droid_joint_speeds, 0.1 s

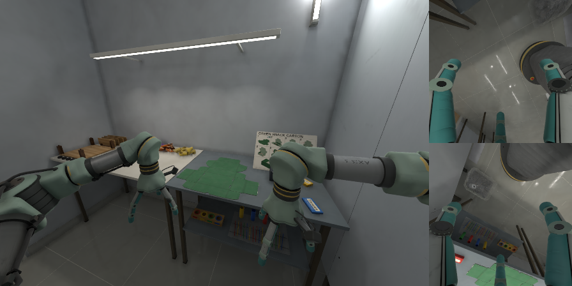R joints 112 21 -99 103 -102 102 138, 449 -55 962, 0 0 -100, 0 100 0, 142, tips 0 -82 147, 71 41 147, -71 41 147. L joints 96 61 -80 103 -131 132 -95, 460 361 954, 0 0 -100, 0 -100 0, 142, tips 0 82 147, 71 -41 147, -71 -41 147. Torso joints 266. Base. Head 17 18. Camera 113 27 1346, 91 28 -32, 29 -96 0

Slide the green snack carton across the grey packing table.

[0.01, -0.01, 0.00, 0.01, 0.00, 0.00, 0.02, 0.00, 0.000, 0.000, 0.000, 0.000, 0.000, 0.000, 0.000, 0.000, 0.000, 0.00, 0.02, 0.01, 0.01, 0.00, 0.00, 0.00, 0.00, 0.000, 0.000, 0.000, 0.000, 0.000, 0.000, 0.000, 0.000, 0.000, 0.000, 0.169, 0.180, -0.01, 0.00, 0.00]
